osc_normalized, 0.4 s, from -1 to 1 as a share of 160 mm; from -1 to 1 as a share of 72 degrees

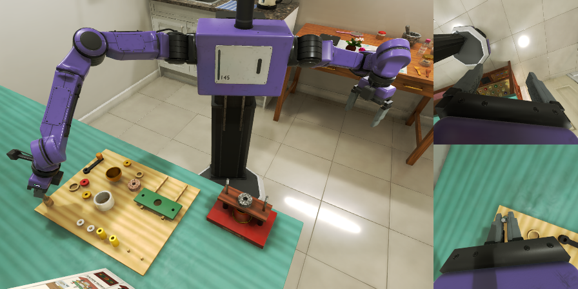R 509 -655 881, 3 -50 -87, -100 -6 0, 13. L 290 409 1051, 0 0 -100, 87 50 0, 94. Base. Camera 978 -98 1553, -72 1 -69, 0 100 2

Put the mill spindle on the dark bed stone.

[0.006, 0.070, 0.283, 0.000, 0.002, 0.011, 1.00, 0.000, 0.000, 0.000, 0.000, 0.000, 0.000, -1.00, 0.000, 0.000, 0.000]
